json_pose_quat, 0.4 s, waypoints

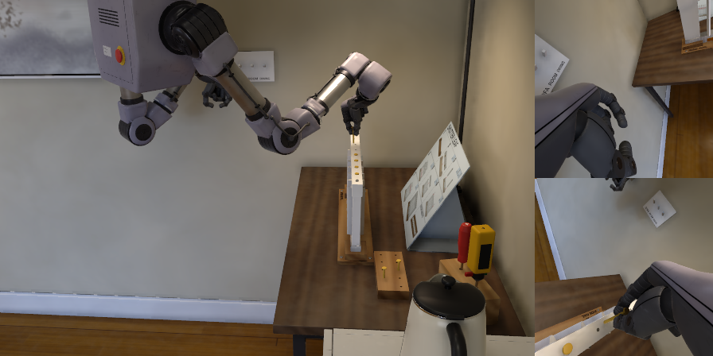R 567 -190 295, 20 7 -98, 12 99 9, 0, tips 15 40 125, 21 53 126, 5 44 65, -12 42 58, -28 40 52. L 368 288 306, -13 5 -99, -99 0 13, 9, tips 15 -29 108, 22 -63 109, 5 -43 74, -11 -40 66, -27 -37 60. Base. Camera -660 -1458 853, 54 76 -37, 81 -59 -3
{"right": {"position": [0.567, -0.190, 0.295], "rotation": [0.097, 0.067, 0.992, 0.040], "gripper": 0.000, "thumb": [0.015, 0.040, 0.125], "index": [0.021, 0.053, 0.126], "middle": [0.005, 0.044, 0.065], "ring": [-0.012, 0.042, 0.058], "little": [-0.028, 0.040, 0.052]}, "left": {"position": [0.368, 0.288, 0.306], "rotation": [0.026, 0.704, -0.707, -0.063], "gripper": 0.009, "thumb": [0.015, -0.029, 0.108], "index": [0.022, -0.063, 0.109], "middle": [0.005, -0.043, 0.074], "ring": [-0.011, -0.040, 0.066], "little": [-0.027, -0.037, 0.060]}, "base": [0.000, 0.000, 0.000]}

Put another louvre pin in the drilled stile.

{"right": {"position": [0.569, -0.193, 0.296], "rotation": [0.097, 0.066, 0.992, 0.039], "thumb": [0.017, 0.048, 0.122], "index": [0.020, 0.045, 0.123], "middle": [0.005, 0.045, 0.065], "ring": [-0.011, 0.041, 0.058], "little": [-0.027, 0.039, 0.052]}, "left": {"position": [0.370, 0.286, 0.306], "rotation": [0.026, 0.704, -0.707, -0.062], "middle": [0.005, -0.043, 0.073], "ring": [-0.011, -0.040, 0.065], "little": [-0.027, -0.037, 0.059]}, "base": [0.002, -0.002, 0.000]}
